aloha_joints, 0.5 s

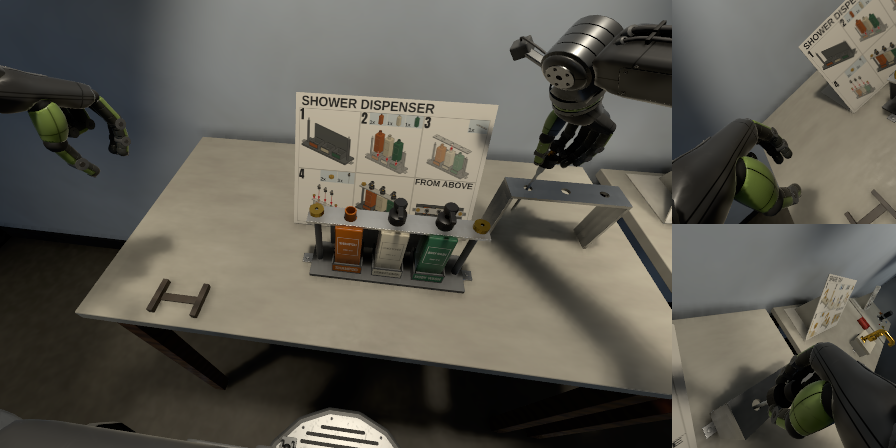R joints 116 37 -122 79 76 -85 100, 598 -332 227, 0 -1 -100, 49 -87 0, 23, tips 15 27 124, 21 66 126, 3 66 126, -13 58 122, -28 61 109. L joints 136 89 -107 118 92 -80 20, 398 380 309, 0 -1 -100, -99 17 0, 33, tips 15 -23 125, 23 -71 125, 7 -71 125, -10 -40 66, -21 -39 59. Torso joints 425. Base. Head 7 50. Camera 99 10 569, 64 8 -77, 12 -99 0
[2.378, 1.553, -1.873, 2.056, 1.604, -1.396, 0.357, 0.34, 0.015, -0.023, 0.125, 0.023, -0.071, 0.125, 0.007, -0.071, 0.125, -0.010, -0.040, 0.066, -0.021, -0.039, 0.059, 2.020, 0.642, -2.125, 1.377, 1.328, -1.479, 1.744, 0.24, 0.015, 0.027, 0.124, 0.021, 0.066, 0.126, 0.003, 0.066, 0.126, -0.013, 0.058, 0.122, -0.028, 0.061, 0.109, 0.425, 0.000, 0.000, 0.000, 0.122, 0.873]

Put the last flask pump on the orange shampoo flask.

[2.377, 1.552, -1.873, 2.055, 1.604, -1.396, 0.357, 0.34, 0.015, -0.023, 0.125, 0.023, -0.071, 0.125, 0.007, -0.071, 0.125, -0.010, -0.040, 0.066, -0.021, -0.039, 0.059, 2.159, 0.632, -2.055, 1.341, 1.397, -1.548, 1.522, 0.08, 0.016, 0.048, 0.118, 0.020, 0.052, 0.122, 0.004, 0.057, 0.123, -0.013, 0.058, 0.122, -0.028, 0.061, 0.109, 0.424, 0.000, 0.000, 0.000, 0.121, 0.873]
